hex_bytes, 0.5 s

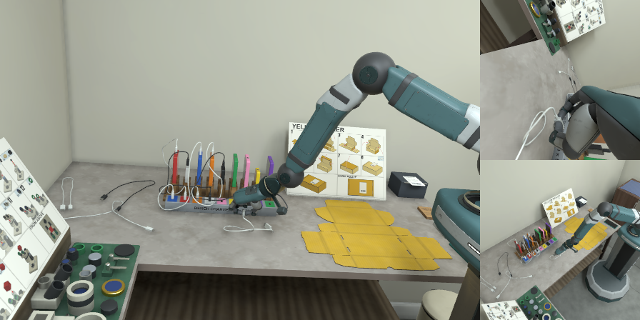R 69 626 1127, -1 90 44, -100 -5 7, 0, tips 18 35 106, 19 54 108, 6 44 63. Base. Camera 707, 4 37 93, 100 -10 0

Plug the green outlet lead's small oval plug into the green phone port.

4EC72630198CA5FAB4FFF800800800800800800800800800800800800
